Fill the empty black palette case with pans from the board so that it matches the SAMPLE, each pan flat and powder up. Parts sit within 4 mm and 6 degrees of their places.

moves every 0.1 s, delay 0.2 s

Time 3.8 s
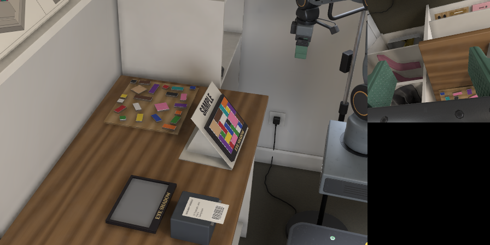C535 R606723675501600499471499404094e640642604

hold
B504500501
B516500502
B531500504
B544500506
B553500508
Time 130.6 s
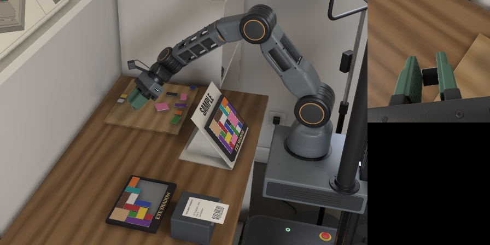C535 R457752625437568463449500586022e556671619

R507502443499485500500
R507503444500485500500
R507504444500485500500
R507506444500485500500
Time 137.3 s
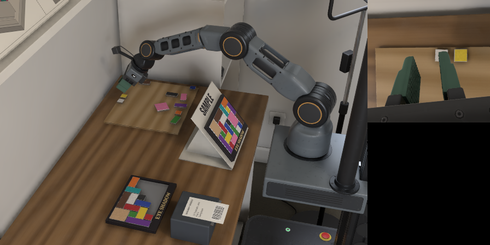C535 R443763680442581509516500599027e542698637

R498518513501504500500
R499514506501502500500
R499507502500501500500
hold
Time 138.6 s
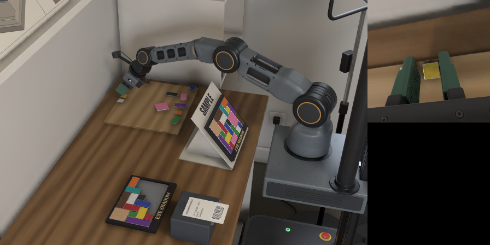C535 R441775690444581515526500597027e539709640

R500506500
R500504500
hold
hold
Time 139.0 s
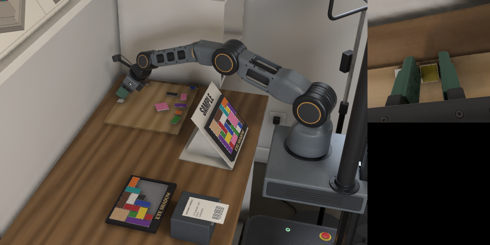C535 R441777690444581515525500597027e538710641

hold
R500500500500500500473
hold
hold
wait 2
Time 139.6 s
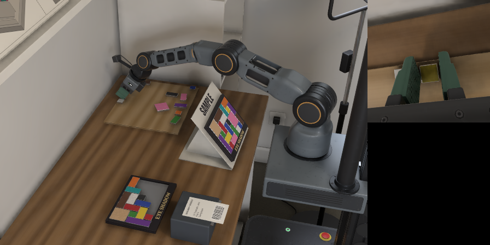C535 R441777690444581515525500597023e538710641

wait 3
R501493498500499500500
R502487493500498500500
R503484481500494500500
R505486468500489500500
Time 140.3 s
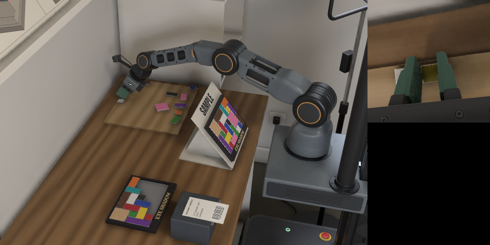C535 R441776689444581514525500597022e539708640

R507488457500485500500
R509490449500483500500
R509493445500482499500
R510494444500482499500
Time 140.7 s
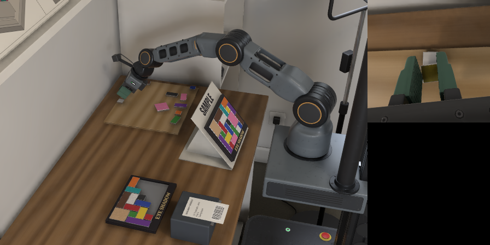C535 R444770674442581505508500600022e542694634

R510496444500482499500
R510497444500481500500
R509498444499481500500
R510498444499481500500
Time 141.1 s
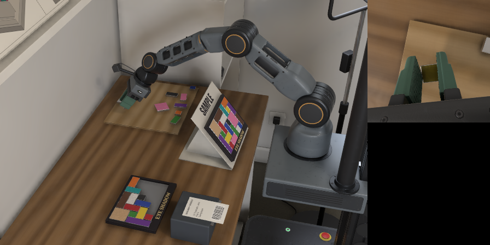C535 R448768650443582490481499598022e545684626

R510498444500481499500
R510499445500481499500
R511500444499481500500
R511500445499482500500
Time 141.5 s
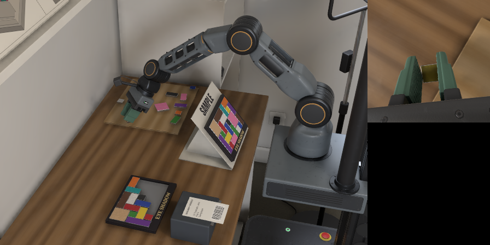C535 R452767627448582474455499589022e547679618

R511500445500482500500
R511502445500481500500
R511502445499481500500
R510502446499482500500
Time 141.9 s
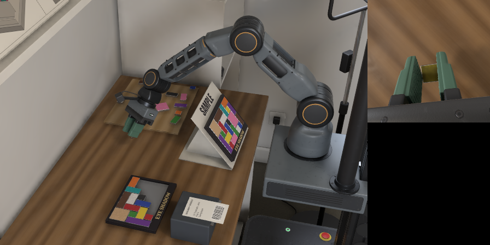C535 R457767603457582461432500574022e547677610

R511503446500482499500
R511504446500482499500
R511505449499483500500
R510507453499484500500
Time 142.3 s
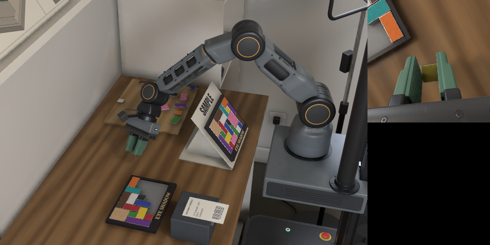C535 R462768579470582451415500553022e546678602

R508508461500487500500
R506508468500489500500
R505509479500493500500
R503508489499496500500
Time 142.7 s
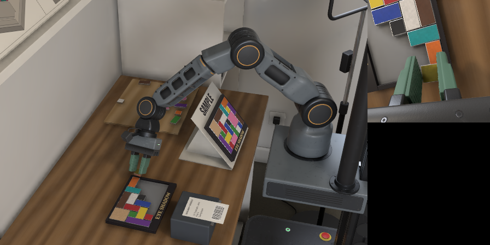C535 R466771560481582445406500533022e544681595

R501505496
hold
hold
hold
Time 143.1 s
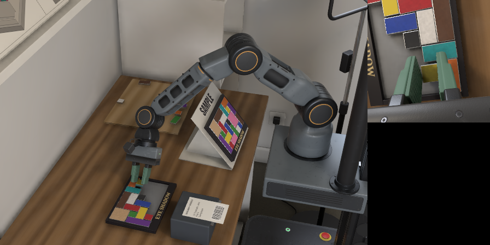C535 R467774556485581443404501528022e543683593

R500501500
R500503500501500500500
R499504500
R498503499
R499503499
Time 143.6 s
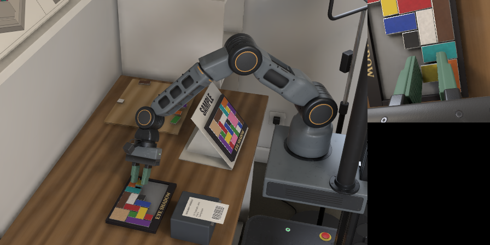C535 R467775556485581444404501528022e542683593

hold
R500500500500500501510
R499499500500500500505
R500500500500500500500
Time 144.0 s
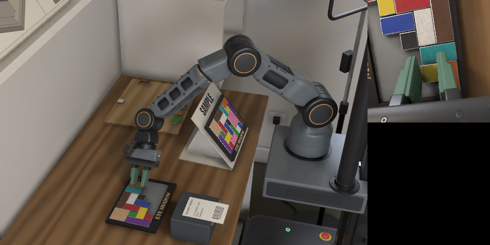C535 R466776556484582444404501528022e542684593

hold
hold
hold
hold
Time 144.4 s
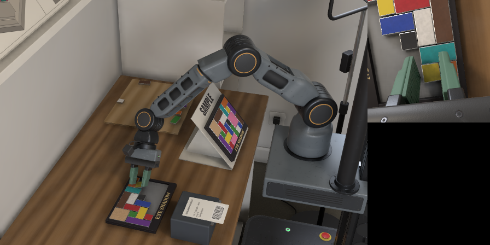C535 R466776556484581444404500528027e542684593

hold
R500492501
R501484502500499500525
R503475509500496500500
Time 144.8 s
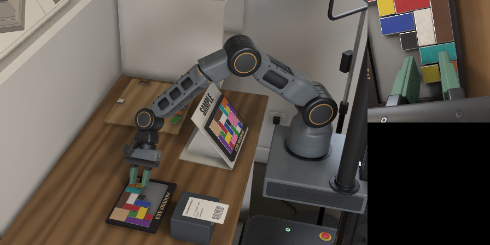C535 R466775556484581444404500528027e542683593

R506471519501493500500
R510470531502488500500
R513473540503484499500
R514479546503482499500
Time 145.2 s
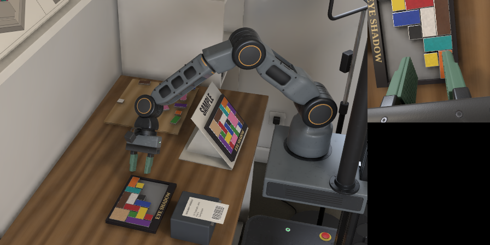C535 R469763563490582444402500517044e547678597

R515483548503481500500
R515487548503481500500
R515490548503481500500
R515493549503481500500
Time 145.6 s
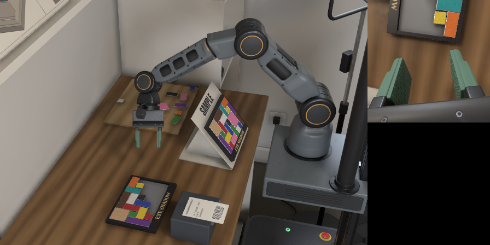C535 R475755583505584447400500491052e549675605

R515494549503481500500
R515496548503481500500
R515497548503481501500
R515498549503480501500
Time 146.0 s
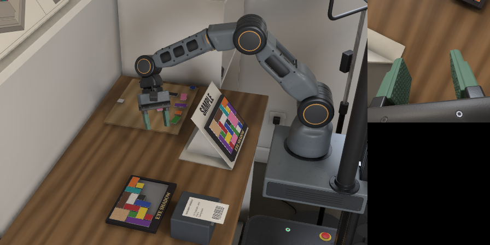C535 R481752604518586453407500464052e549676612

R514499549503481501500
R514501549503481501500
R514502550503481502500
R514503549502481502500
